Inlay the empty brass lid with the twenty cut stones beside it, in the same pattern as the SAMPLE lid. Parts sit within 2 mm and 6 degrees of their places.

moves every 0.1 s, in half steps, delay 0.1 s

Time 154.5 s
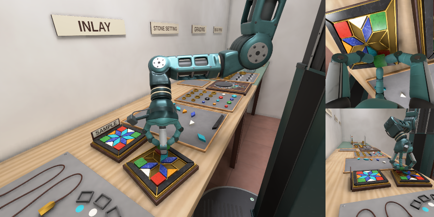C524 R499577346499600493499507600030t500476636i520511636m480511637e563511368

R547504443496508500500
R536504458496508500500t500506497i491494494m509494493
R526504474
R513502487498502498500
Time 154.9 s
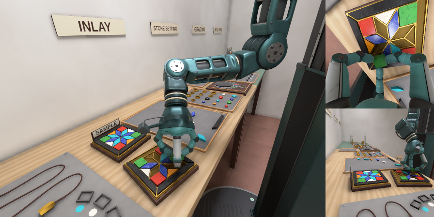C524 R507578335499600491505509599030t500476636i520511636m480511636e573512368

R504502496
hold
Ri491494494m509493494
R500500500
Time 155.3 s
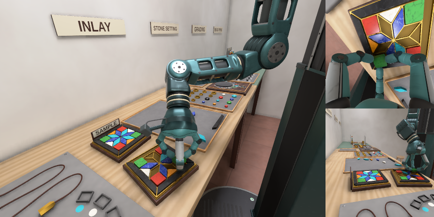C524 R508579334500600491505509599030t500476636i520511636m480511636e574512369

Ri491493494m509493494
Ri491493494m509493494
Ri491493494m509493494
Ri491493494m509493494
Ri491493494m509493494
Ri491493494m509493494
R500506500i491493494m509493494
R500514500500502500500i491493494m509493494
R500514500i491493494m509493494
R500508500i491493494m509493494
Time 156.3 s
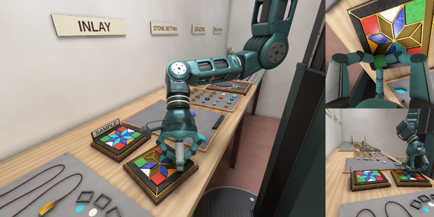C524 R508580334500600491506509599030t500476636i520511636m480511636e573512369

R500502502i491493494m509493494
R500502504i491493494m509493494
R500502502506500499500i491493493m509493493
R500502500512500499500i491493494m509493494
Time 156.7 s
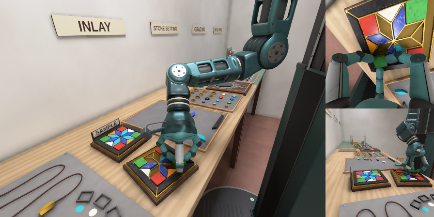C524 R508581334499600491506509599030t500476636i520511636m480511636e573512369

R500500498512500501500i492493494m508493494
R500500498510500501500i492493494m508493494
R500500498i492493494m508493494
Ri492493494m508493494
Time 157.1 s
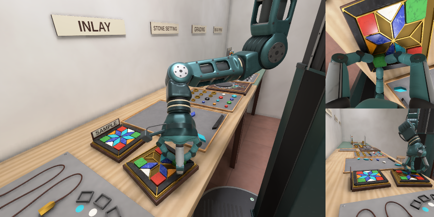C524 R508581334499600498506502600030t500475637i519511636m481511636e573512369

Ri493493494m508493494
Ri493493494m508493494
Ri493493494m508493494
Ri493493494m508493494
Rt500505497i494495496m506494496
Rt500502499i498498499m502498499
Rt500499500i501500500m499500500
Rt500498500i501501500m499501500
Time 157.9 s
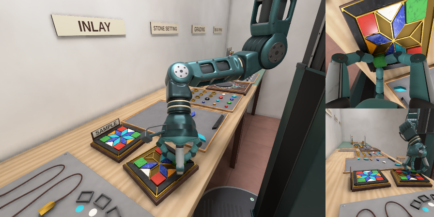C524 R508581334499600499506501600030t500475637i519511636m481511636e573512369

Rt500497500i502501500m498501500
Rt500498500i503502500m497502500
hold
hold
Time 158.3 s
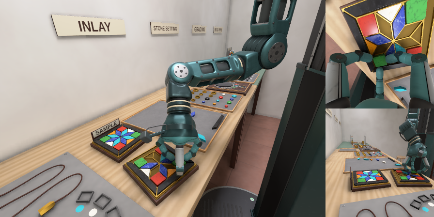C524 R508581334499600499506501600034t500472637i521512636m479512636e573512369

Rt500501500
R500494500i501501501
R500488500
R496478504
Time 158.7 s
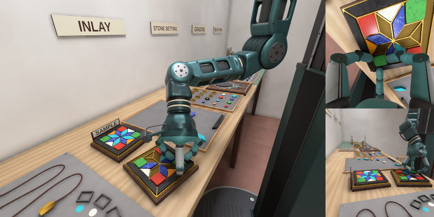C524 R508580334499600499506501600037t500473637i523513636m477513636e573512369

R493472511
R483472528
R472478547500502498500
R459486572500504498500
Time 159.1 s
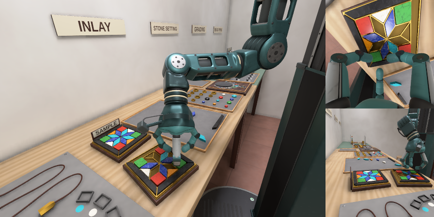C524 R506575338499600499506501600037t500473637i523513637m477513636e573512368

R453496595502506500500
R455500617502506500500
R462500632502506500500
R471500645502506500500
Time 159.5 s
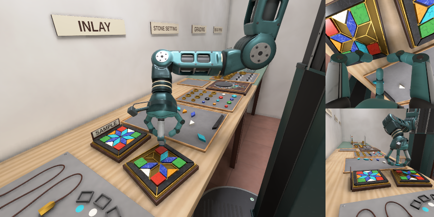C524 R497574359500600499510501599037t500473637i523513637m477513636e566511369

R486500648502506500500
R500500653502506500500
R516500653504506500500
R532500654504506502500
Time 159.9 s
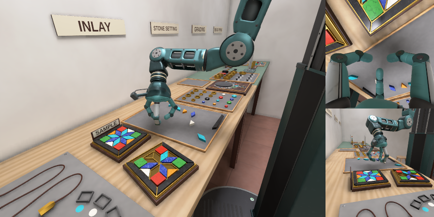C524 R495574389499600499515501599037t500473637i523513637m477513636e557510376

R546500648504506502500
R559502641504506502500
R568504628504504500500
R568510606504504498500
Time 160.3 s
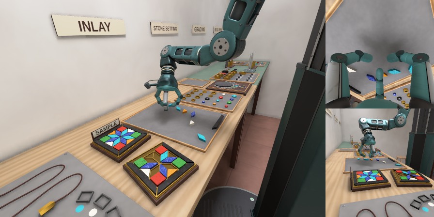C524 R505574419498600500519501598037t500473637i523513637m477513636e554508387

R560518581
R543526552502502496500
R527530532500502496500
R513526515
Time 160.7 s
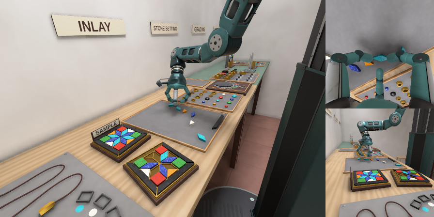C524 R516578434499600500521500598037t500473637i523513637m477513636e554505396

R505518506
hold
hold
hold
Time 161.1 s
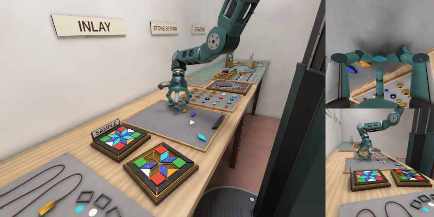C524 R517581436500600500521500598037t500473637i523513637m477513636e553504399

hold
hold
R498512498500504500500t500505500i496497500m504498501
R498524498498508500500
R500522498t500505500i495497500m504498500
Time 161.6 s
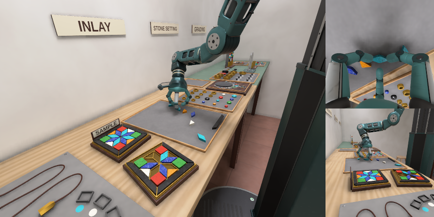C524 R517583435500600500523500597033t500475637i522512637m479512637e553504399

R500512500t500503500i495497500m505497500
Rt500503500i495497500m505497500
Rt500503500i495497500
Rt500504500i495497500m505497500
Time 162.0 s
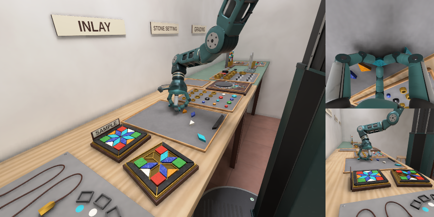C524 R517585435500600499525501597022t500480637i516509637m484509637e553503400

Rt500500499i498499498m502499498
Rt500502497i495497495m506497495
Rt500504496i492495493m509495493
Rt500505496m510494493
Rt500505497i491495494
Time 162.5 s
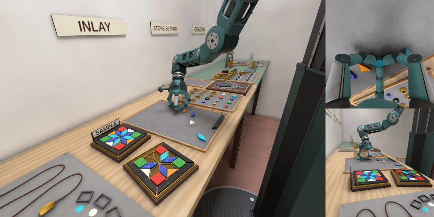C524 R517585435500600500524501597021t500481636i515509637m484509637e553503400

Rt500502499i494497496m507496496
hold
hold
R500498500i494497496m508495495
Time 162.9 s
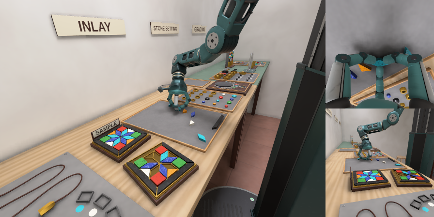C524 R517585435500600500524501597021t500481635i515509637m483510637e553503400

R500496500
R500492500
R500488498i494497496
R495482492i494497496
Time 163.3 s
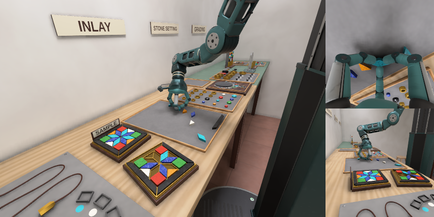C524 R516584435500600500524500597021t500481635i515509637m483510637e553503400

R490478483500496500500i494497496
R478476458502490500500i494497496
R468478433502486500500
R462478411500482502500
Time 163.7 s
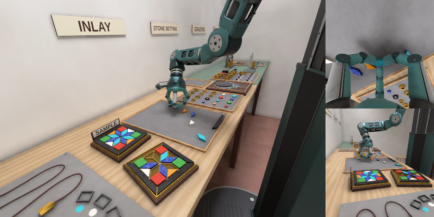C524 R513580429500600500520500598021t500481635i515509637m483510637e554505395

R459480401500478502500i493497496
R460486393500476502500i493497495m509495494
R464490391500474504500t500502499i492497494m510495493
R470494390500474504500t500503499i491496494m511494493
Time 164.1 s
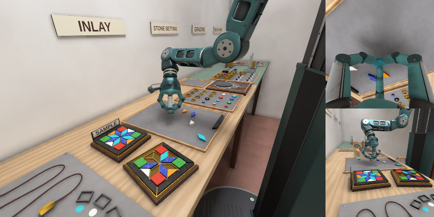C524 R505576409499600501505499600021t500481635i515509637m483510637e555509384

R472496390500472502500i491496494
R476498390500472502500i491496494
R479500387500470502500i491496494
R485504387500470504500i491496494
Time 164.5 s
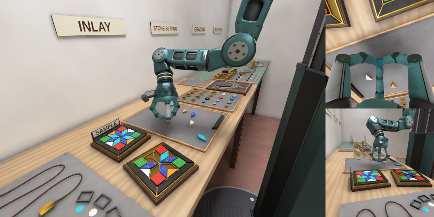C524 R500575386497600502485497599020t500481636i515509637m483510637e558510375

R489506386500470504500i491497493
R494506388500472502500i491497493m511494492
R496506388500472502500i491497494
R500506390502472502500i491497494
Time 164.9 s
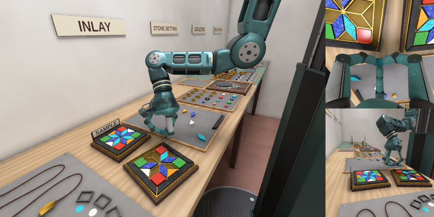C524 R498576362495600503464496593020t500481636i515509636m483510637e560511370

R504504391502474502500i491497494
R506504395500476502500i490497494
R509504405500478502500i490497494
R509504427500484502500i490497494
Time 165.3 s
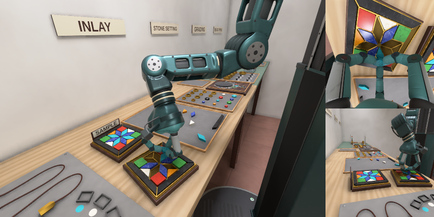C524 R499577340493600504448493585020t500481636i515509636m483510637e558511366

R507504451500490500500i490497494
R502504478498494500500i490497494
R499502494t500501500i493499496m509495494
R498500500498500500500i493499496
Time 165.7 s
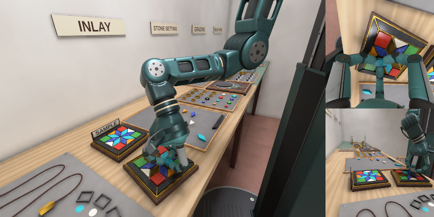C524 R500578331492600504442493581020t500481636i515509636m483510637e557510364

Ri493499496
R500500500i493499496
Ri493499496
Ri493499496
Ri493499496
Ri493499496m509495493
Ri493499496
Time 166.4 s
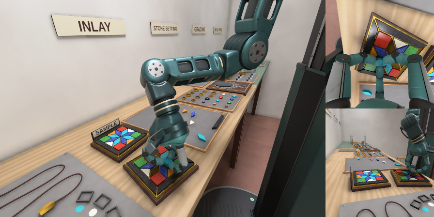C524 R500578331492600503442493581021t500481636i515509636m483510637e557510364

Rt500501499i493499496
R500508502500498498500i493499496m509496494
R500514502502498496500i493499496
R500514502502498498500i493499496
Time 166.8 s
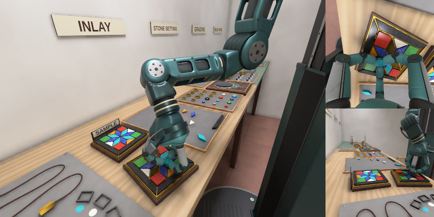C524 R500579331493600503442493581021t500481637i515509636m483510636e556510364

R502508500i493499496
R504504498i493499496
R506502497i493499496
R504502498497500494500i493499496
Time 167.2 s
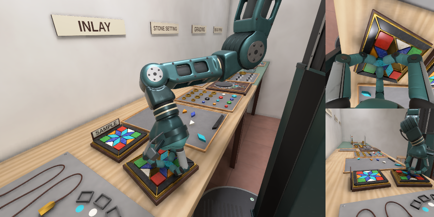C524 R500581331494600504441493580021t500481636i515509636m483510636e556510363

R500502500495500488500i493499496
R496500500493500489500i493499496
R496500500495500490500i493499496
Ri493499496
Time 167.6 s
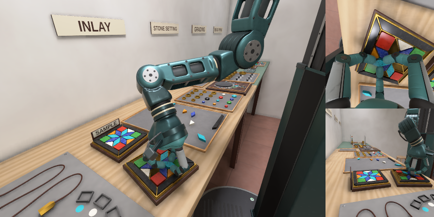C524 R501581331499600501441499581021t500481636i515509636m483510636e553509363

Ri493499496
Ri493499496
Ri493499496
Ri493499496
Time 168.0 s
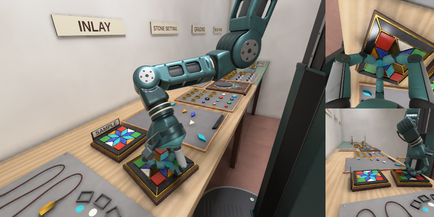C524 R501581331502600500441501581021t500481636i515509636m483510636e551509363

Ri493499496
Ri495499498m507496496
Rt500501500i498500499m502499499
Rt500499500i501500500m499500500
Rt500498500i501501500m499501500
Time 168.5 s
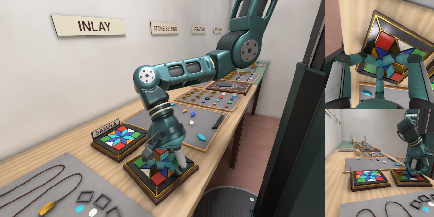C524 R501581331502600500441501581021t500481636i515509637m483510637e551509363

Rt500497500i502501500m498501500
Rt500497500i503502500m497501500
Rt500494500i506504500m495503500
Ri506504500m495503500
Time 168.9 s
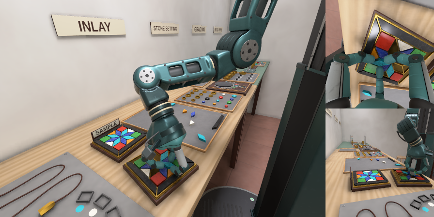C524 R501581331502600500441501581026t500478636i517510636m481511637e551509363

hold
hold
hold
hold
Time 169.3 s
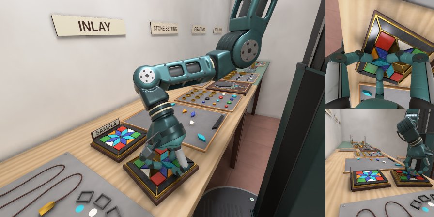C524 R501581331502600500441501581037t500473636i523513636m477513637e551509363

R500498502
R500494502
R500488500
R500478502498498500500
R501470506498496504500
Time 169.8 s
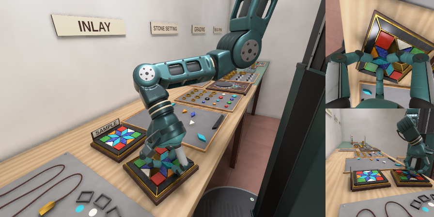C524 R501579331502600500441501580037t500473636i523513636m477513637e552509363

R499470516495492511500
R499476528494486519500
R496482547492476527500
R496486561495468535500
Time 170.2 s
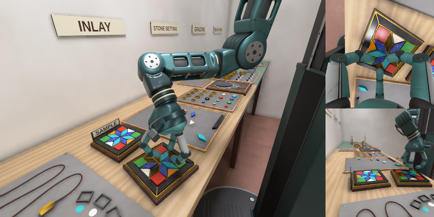C524 R500574335492600496435498576037t500473636i523513636m477513637e556510365

R493486575502462538500
R494486587510458537500
R493486599521456536500
R494490609531454531500
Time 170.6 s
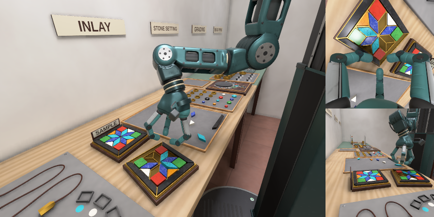C524 R498571352468594492419478555037t500473636i523513636m477513637e567512368

R494492613538454523500
R497496619543456512500
R497498619544458502500
R499502621546456494500
